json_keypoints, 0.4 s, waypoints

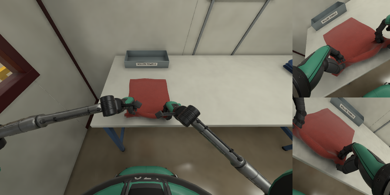R 414 -117 821, 5 9 -100, 100 4 5, 24, tips 15 28 125, 24 66 125, 6 67 125, -10 40 66, -22 39 59. L 422 68 844, -5 -22 -97, -100 9 3, 2, tips 16 -39 124, 23 -56 125, 6 -56 125, -10 -43 56, -22 -42 51. Base. Head 0 46. Camera 114 0 1339, 64 0 -77, 0 -100 0
{"right": {"points": [408.6, -127.3, 940.5, 392.1, -117.9, 819.9, 436.3, -116.1, 822.2], "thumb": [14.9, 27.6, 124.5], "index": [23.9, 66.5, 125.3], "middle": [6.3, 67.3, 125.1], "ring": [-10.0, 40.0, 66.0], "little": [-21.6, 39.1, 59.1]}, "left": {"points": [427.7, 94.5, 960.7, 411.1, 69.0, 844.1, 433.0, 67.0, 843.5], "thumb": [15.9, -38.8, 123.6], "index": [23.3, -55.5, 125.2], "middle": [5.6, -56.2, 124.7], "ring": [-10.1, -42.8, 55.8], "little": [-22.0, -42.1, 50.6]}, "base": [0.0, 0.0, 0.000], "head": [-0.001, 0.799]}

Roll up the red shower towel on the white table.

{"right": {"points": [422.2, -126.5, 941.0, 410.5, -117.2, 821.5, 430.5, -116.4, 821.3], "thumb": [17.3, 49.7, 117.3], "index": [22.9, 56.6, 122.3], "middle": [6.3, 57.3, 121.0], "ring": [-10.0, 40.0, 61.9], "little": [-20.5, 40.1, 55.7]}, "left": {"points": [427.4, 94.5, 960.9, 411.9, 68.9, 844.2, 431.8, 67.1, 843.7], "thumb": [18.0, -59.8, 114.6], "index": [21.2, -44.5, 120.8], "middle": [5.5, -46.9, 120.3], "ring": [-10.5, -42.2, 56.4], "little": [-21.6, -42.1, 50.5]}}
